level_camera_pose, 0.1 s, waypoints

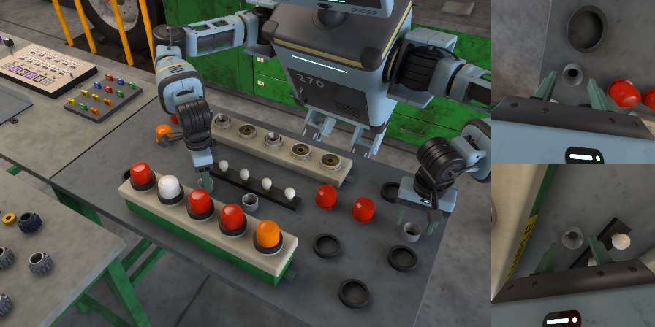R -145 770 748, 1 100 0, -25 0 97, 58. L 364 769 571, 0 100 0, -90 0 43, 58. Base. Camera 816, -3 70 72, 100 4 0
R464693437501600500475500597058 L591692393500600500410500543058 B500500500

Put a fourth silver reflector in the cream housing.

R464692437501600500475500597058 L591694393
